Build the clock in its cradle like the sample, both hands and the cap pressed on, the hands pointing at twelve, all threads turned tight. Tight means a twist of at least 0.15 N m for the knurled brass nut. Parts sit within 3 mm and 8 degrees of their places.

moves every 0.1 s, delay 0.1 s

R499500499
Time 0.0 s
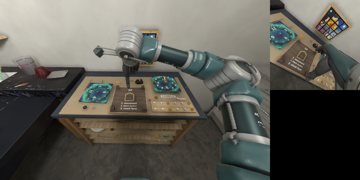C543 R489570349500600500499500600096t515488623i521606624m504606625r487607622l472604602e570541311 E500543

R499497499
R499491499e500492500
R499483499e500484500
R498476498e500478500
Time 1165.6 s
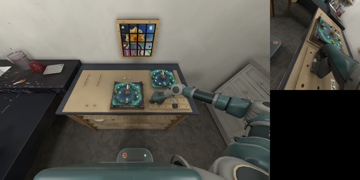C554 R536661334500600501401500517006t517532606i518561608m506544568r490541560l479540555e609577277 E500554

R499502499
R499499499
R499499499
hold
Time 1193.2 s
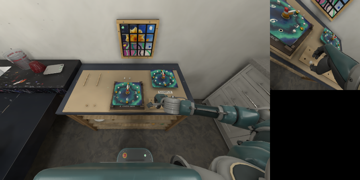C554 R537649327500600500497500600028t515525624i523568625m506569625r490540566l479539560e612577271 E500554

R499501499501501500500
hold
hold
hold
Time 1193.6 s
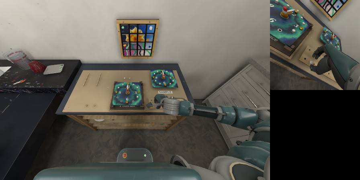C554 R537650327500600501499499600028t515525624i523568625m506569625r490540566l479539560e612578271 E500554

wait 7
R499505499499501500500t500504500i500496500m500496500
R498511499
R498513499t500501500i500501500m500500501
R499510499t500505499i500499500m500498500r500500499l500500499
R500505499t500501500m500499500r499500500l501500500
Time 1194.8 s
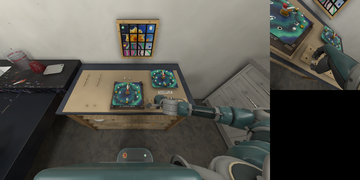C554 R537654327500600499500501600023t515528624i523567625m506566625r490540566l479539560e611580272 E500554

Rt500502500m500498499l500500499
R499500499t500507498i500496499m500496498r500500498l500500498
Rt500501500i501500500m500499500r501500500l500500501
Rt500503500i500499500m500498500r500500499l501500500
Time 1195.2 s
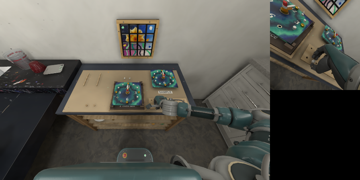C554 R537655327500600500500500600014t515534623i523563625m506562624r490540565l479539558e611581272 E500554

Rt500495501i500501500m500502501r500500501l500500501
Rt500496501i500501501
Rr500500501
Rt500502500i500499500m500498500
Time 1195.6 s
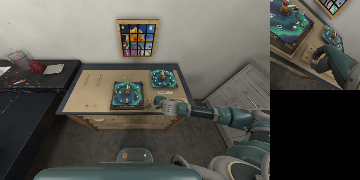C554 R537655327500600500500500600019t515530624i524565626m506564625r490540566l478539559e611581272 E500554

Rt500505500i500494499m500496500
Ri500494500m500496500
Rt500504500m500496500
Rt500504500i500495500m500496500
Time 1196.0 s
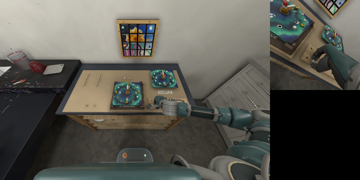C554 R537655327500600500500500600009t515535624i524559626m506560625r490540566l478539559e611581272 E500554

Rt500504500i500494500m500495500
Rt500499500i500494500m500501500
Rt500503499i499498499m500499499
Rt501511497i499497498m500496498r500500498l501500499
